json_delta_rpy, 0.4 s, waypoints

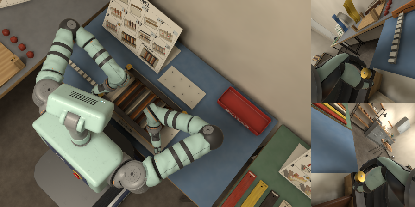R 257 -181 907, -1 -1 -100, -68 -73 1, 38, tips 13 14 105, 20 65 105, 5 64 105. L 257 182 907, -1 0 -100, 84 -54 -1, 38, tips 13 -14 104, 20 -65 105, 5 -65 105. Base. Camera 6 -306 2305, 27 18 -95, 67 -74 5

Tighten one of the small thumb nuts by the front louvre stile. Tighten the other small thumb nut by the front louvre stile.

{"right": {"position": {"x": 1.4, "y": -3.8, "z": 21.6}, "rotation": {"roll": 0.2, "pitch": -0.4, "yaw": -0.5}, "grip": 0.47, "thumb": {"thumb_x": 0.0, "thumb_y": 0.7, "thumb_z": 0.0}, "index": {"index_x": 0.0, "index_y": 0.3, "index_z": 0.0}, "middle": {"middle_x": 0.0, "middle_y": -0.1, "middle_z": 0.0}}, "left": {"position": {"x": 1.1, "y": 1.7, "z": 21.4}, "rotation": {"roll": -0.2, "pitch": -0.6, "yaw": -0.5}, "grip": 0.47, "thumb": {"thumb_x": 0.7, "thumb_y": 0.6, "thumb_z": 0.0}, "index": {"index_x": 0.5, "index_y": -0.2, "index_z": -0.5}, "middle": {"middle_x": -0.1, "middle_y": -1.0, "middle_z": -0.1}}}
